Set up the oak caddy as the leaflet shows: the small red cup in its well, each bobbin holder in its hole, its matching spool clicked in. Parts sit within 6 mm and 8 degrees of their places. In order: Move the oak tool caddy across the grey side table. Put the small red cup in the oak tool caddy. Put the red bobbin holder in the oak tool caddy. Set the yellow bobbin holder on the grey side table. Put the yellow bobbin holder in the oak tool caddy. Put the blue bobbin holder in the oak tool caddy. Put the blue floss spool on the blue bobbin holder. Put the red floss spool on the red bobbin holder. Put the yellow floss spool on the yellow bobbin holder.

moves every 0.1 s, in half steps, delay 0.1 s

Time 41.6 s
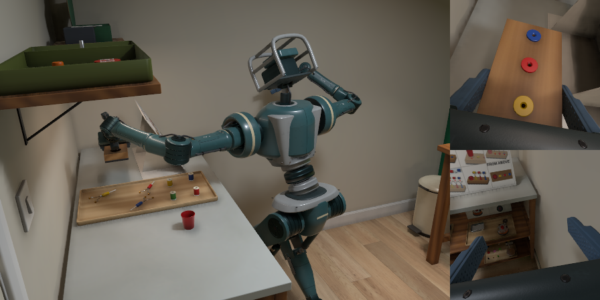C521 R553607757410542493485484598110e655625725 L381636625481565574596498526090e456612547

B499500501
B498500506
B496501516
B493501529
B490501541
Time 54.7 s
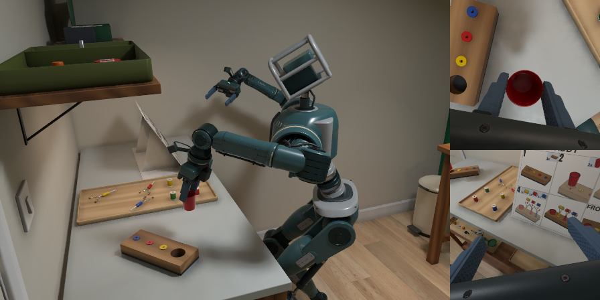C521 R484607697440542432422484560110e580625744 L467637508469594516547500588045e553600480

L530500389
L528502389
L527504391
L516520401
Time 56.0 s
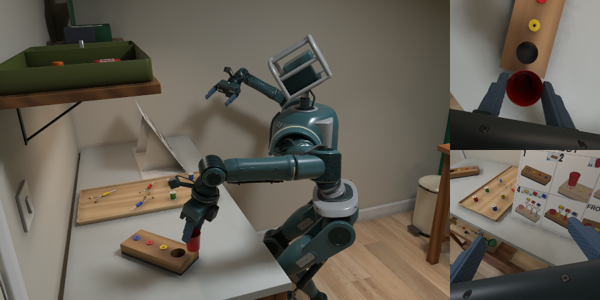C521 R484607697440542432422484560110e580625744 L472646471470594516547500588045e561601480

L453520523498500500500
L448524526
L459528522498498502500
L474530513
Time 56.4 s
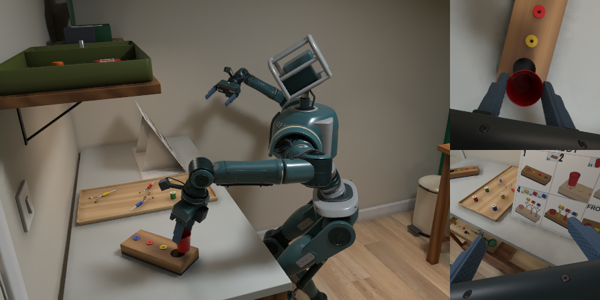C521 R484607697440542432422484560110e580625744 L463650475470594515547501588045e554604479

L489530506
L494532503
L498530502
L500526500
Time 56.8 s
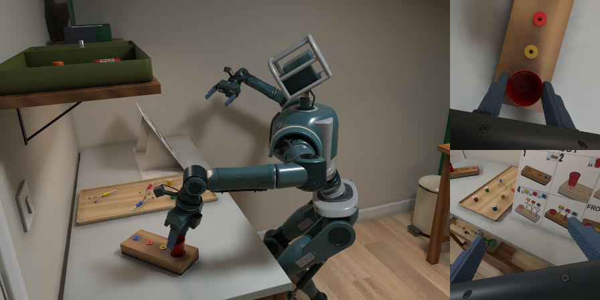C521 R484607697440542432422484560110e580625744 L460656477469594515546501589045e552605479

L500516500
hold
hold
hold
L500500500500502500519
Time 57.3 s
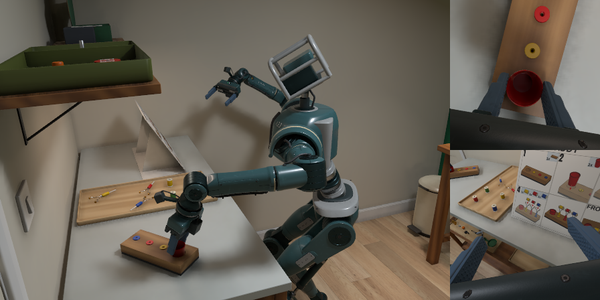C521 R484607697440542432422484560110e580625744 L460660477469594515546501589045e551606479

hold
L500500500500500500500
hold
hold
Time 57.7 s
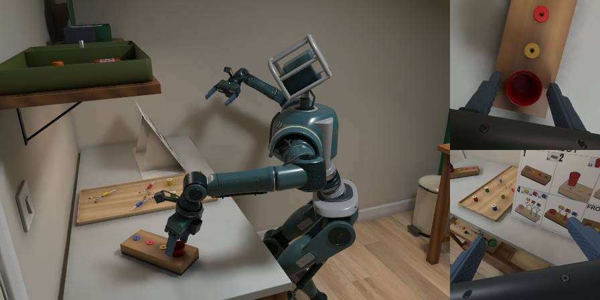C521 R484607697440542432422484560110e580625744 L460660477469594515547501588064e551606479

hold
L504494499
L508482497
L511464494
L515448491
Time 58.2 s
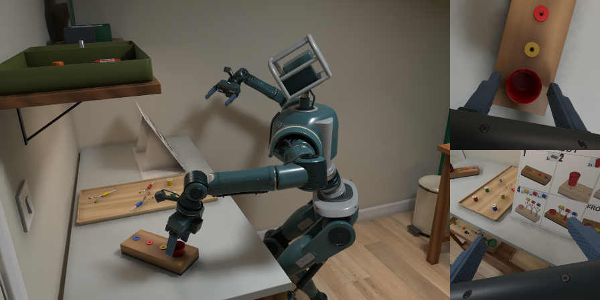C521 R484607697440542432422484560110e580625744 L460658477469594515547501588064e552605479

L517430493e510498500
L517418493e506498501
L513414494
L509418496
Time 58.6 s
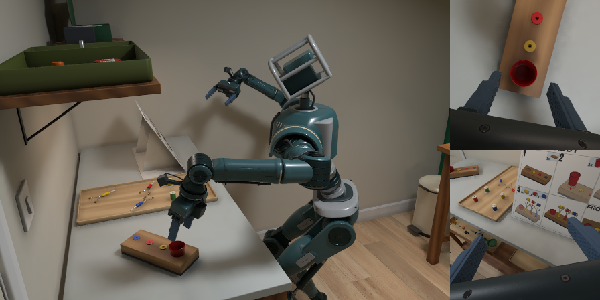C521 R484607697440542432422484560110e580625744 L463644475468594515547502588064e554604479

L506430499
L504448499
L502468500
L500488500
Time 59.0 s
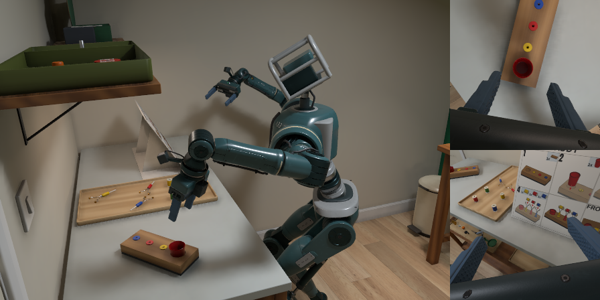C521 R484607697440542432422484560110e580625744 L465629475469594515547502588064e552603479

hold
hold
L500500500 B501500496
B502498486
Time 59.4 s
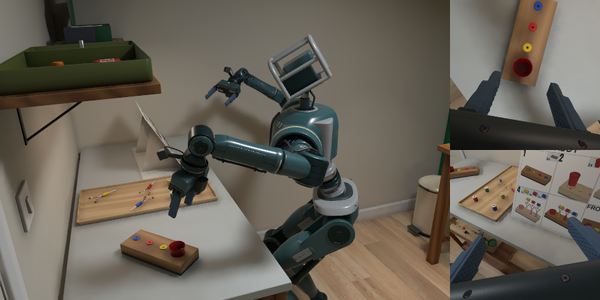C521 R484607697440542432422484560110e580625744 L465628475469594515547502588064e551603480

B503497472
B504495457
B506494444
B507492434
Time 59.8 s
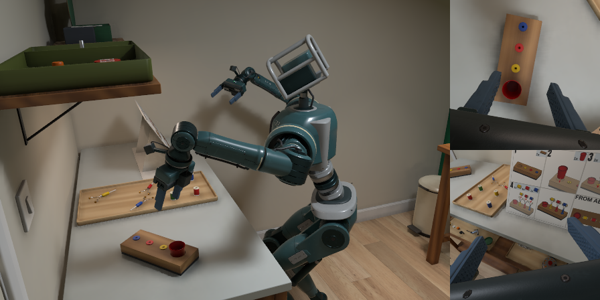C521 R492607708433542438428484567110e589625745 L452628488470594518555502584064e541603483

B507492428
B507491425
B508492426
B507492430
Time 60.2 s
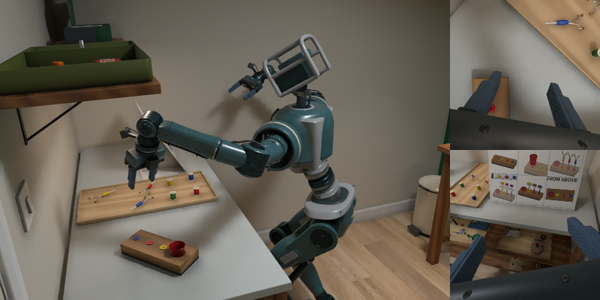C521 R513607728422542454443484581110e615625745 L427628522475594524571502570064e515603498

B506493437
B505494446
B505496459
B503497475
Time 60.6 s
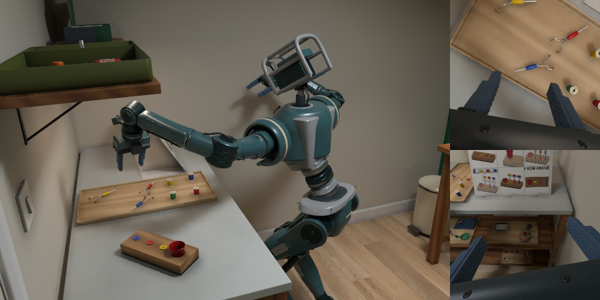C521 R533607742415542468459484590110e638625739 L413628553479594527582502557064e493603516

B501499489
hold
hold
hold
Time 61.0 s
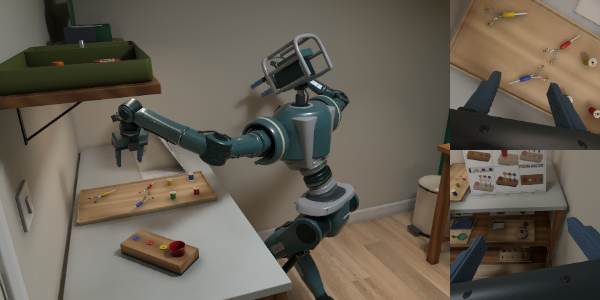C521 R537607743414542471461484591110e643625737 L411628559480594528584502554064e489603521

hold
hold
hold
L504508517501504502486
L507516536504512502500
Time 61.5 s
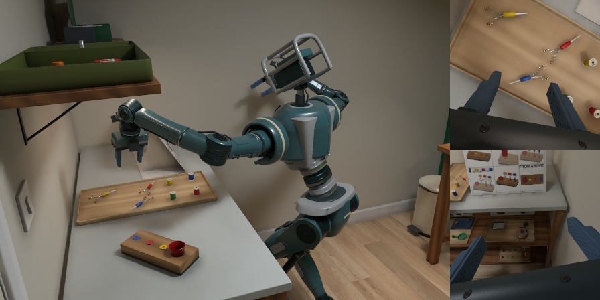C521 R537607743414542471461484591110e643625737 L411628559480594528584502554064e489603521

L509520545508522504500
L509522548511528504500
L510522549512532505500
L511522551514534504500
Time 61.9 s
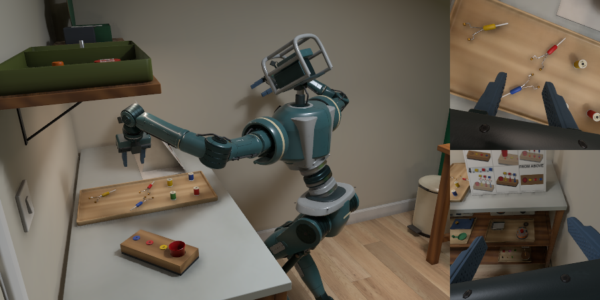C521 R537607743414542471461484591110e643625737 L413632569483591537592501540050e488605520

L510522549514536504500
L510524549513536503500
L510524549514534501500
L510526549514534501500
